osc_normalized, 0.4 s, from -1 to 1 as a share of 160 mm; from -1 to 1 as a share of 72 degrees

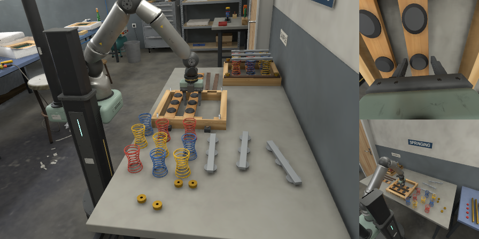R 74 -490 51, 0 1 -100, 1 -100 -1, 62. Base. Camera -1129 -676 628, 86 18 -48, 18 -98 -6

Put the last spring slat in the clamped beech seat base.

[0.067, 0.002, 0.068, -0.001, 0.002, 0.000, -0.12, 0.000, 0.000, 0.000]
